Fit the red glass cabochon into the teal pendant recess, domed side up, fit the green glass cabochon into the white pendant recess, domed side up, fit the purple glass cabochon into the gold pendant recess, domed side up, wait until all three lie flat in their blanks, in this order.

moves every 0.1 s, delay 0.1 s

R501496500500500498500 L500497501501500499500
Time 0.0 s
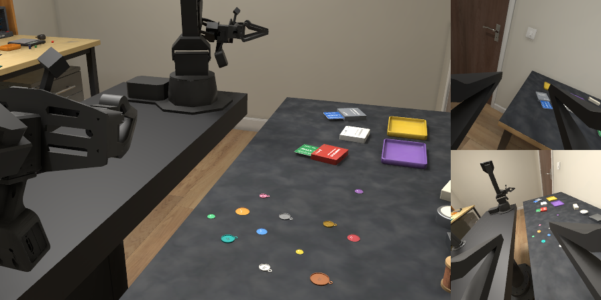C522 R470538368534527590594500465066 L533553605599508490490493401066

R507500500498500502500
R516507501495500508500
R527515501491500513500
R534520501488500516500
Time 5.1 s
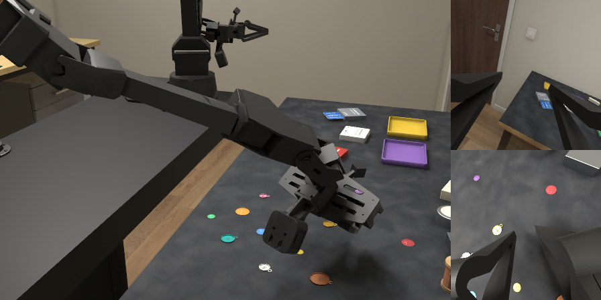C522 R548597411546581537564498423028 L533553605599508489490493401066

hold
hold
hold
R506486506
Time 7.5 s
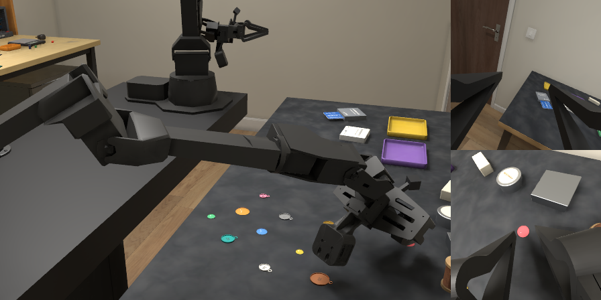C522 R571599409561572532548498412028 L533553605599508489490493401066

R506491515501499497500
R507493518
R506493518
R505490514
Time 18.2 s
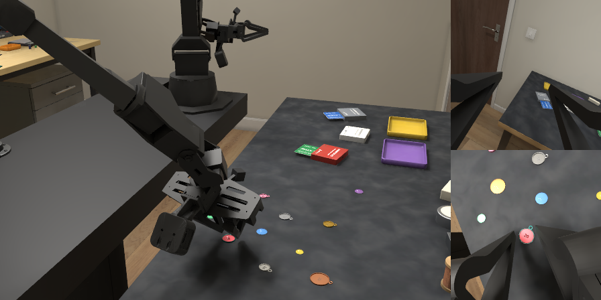C522 R502603415527589537583498445029 L533553605599508489490493401066

R487466516506494495500
R477473524507490494497
R472484531508488494500
R479493534508490495500
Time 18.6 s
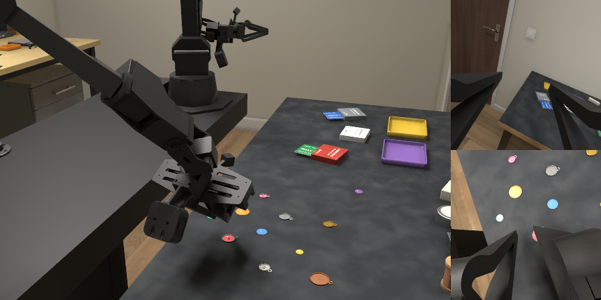C522 R496598420526586543588497453023 L533553605599508489490493401066

R489499532507493496500
R498501526
R502504519
R505499514
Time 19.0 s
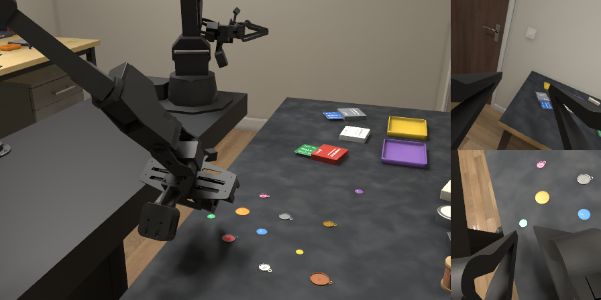C522 R492600428525584549591498458023 L533553605599508489490493401066

hold
hold
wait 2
R507494512
R508497516501499498500
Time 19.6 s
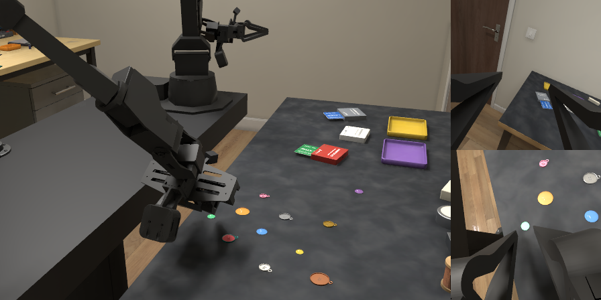C522 R493601429525584549591498458023 L533553605599508489490493401066

R509499519
R508499517
R508497513
R506495509
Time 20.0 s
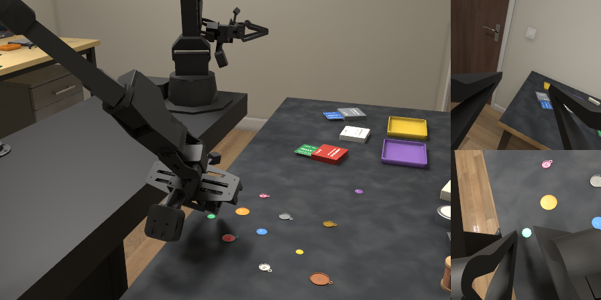C522 R494603432524584549591498459023 L533553605599508489490493401066

R503496506501500499500
R500498504
R499498504
hold
